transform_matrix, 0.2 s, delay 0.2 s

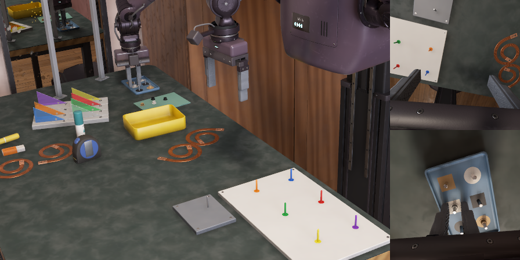R 231 -751 17, 0 0 -100, -94 34 0, 19. L 374 -34 248, 0 0 -100, 0 -100 0, 110. Base. Camera 1212 1092 811, -50 -75 -43, -82 57 -6
right matrix: -0.336 -0.942 0.002 0.231 -0.942 0.336 0.001 -0.751 -0.001 -0.002 -1.000 0.017; gripper: 0.019
left matrix: 1.000 0.000 -0.003 0.374 0.000 -1.000 0.002 -0.034 -0.003 -0.002 -1.000 0.248; gripper: 0.110
base: 0.000 0.000 0.000

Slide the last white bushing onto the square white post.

right matrix: -0.336 -0.942 0.003 0.232 -0.942 0.336 -0.001 -0.750 0.000 -0.003 -1.000 0.024
left matrix: 1.000 0.000 -0.002 0.374 0.000 -1.000 0.001 -0.034 -0.002 -0.001 -1.000 0.248
